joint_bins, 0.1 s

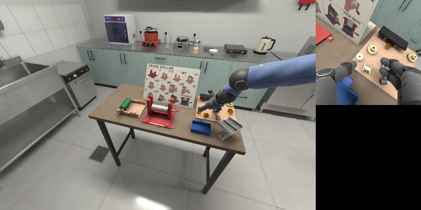R joints 121 49 -136 122 -46 -28 -136, 796 -312 97, 59 -1 -81, 26 -95 20, 63, tips 0 -43 176, 15 43 178, -15 42 178. Torso joints 683. Base. Head 2 39. Camera 141 -4 649, 77 3 -63, 4 -100 0

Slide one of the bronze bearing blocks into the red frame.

121 132 135 127 126 125 124 95 128 130 128 128 126 128 128 126 128 129 128 128 128 128 128
